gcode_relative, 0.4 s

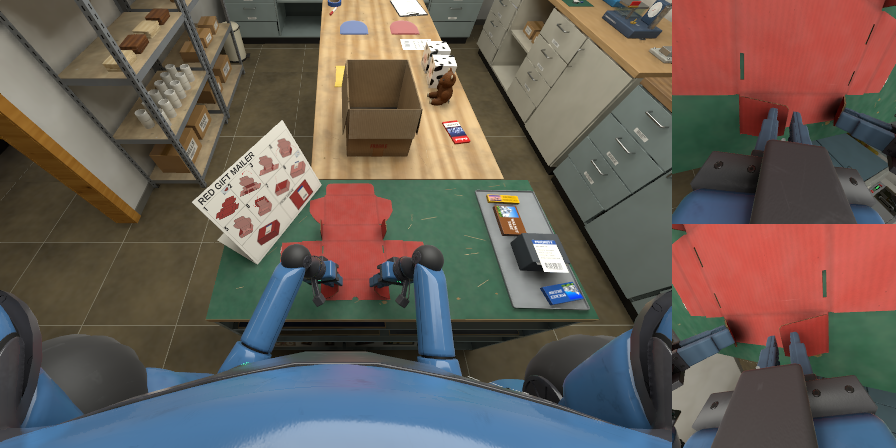R 377 -129 54, 5 44 -89, 1 -90 -44, 19. L 382 2 50, 5 -44 -90, -1 -90 44, 20. Base. Head 0 58. Camera 101 0 849, 53 0 -85, 0 -100 0

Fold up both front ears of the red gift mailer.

T1 G91 G1 X-1.8 Y-10.9 Z43.1 A-6.4 B-2.7 C17.2 S40.5
T2 G91 G1 X40.1 Y0.4 Z20.5 A5.1 B-8.0 C-23.3 S45.7
